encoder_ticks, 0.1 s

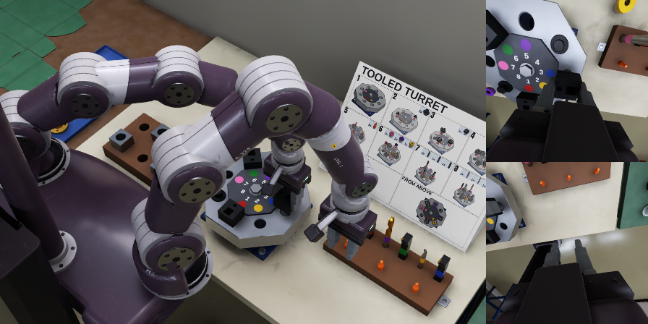R joints 33 18 23 115 0 24 -33, 332 -365 258, -1 0 -100, 1 -100 0, 31. L joints -44 59 19 61 0 41 44, 425 -157 142, 0 1 -100, 0 -100 -1, 44. Torso joints 845. Base. Camera -291 -690 1362, 47 43 -77, 64 -77 -4
2421,2255,2312,3351,2046,2327,1673,31,1553,2722,2265,2739,2045,2519,2544,44,845,0,0,2048

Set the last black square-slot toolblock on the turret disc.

2421,2255,2312,3351,2046,2326,1673,31,1552,2728,2266,2735,2044,2513,2545,32,845,0,0,2048
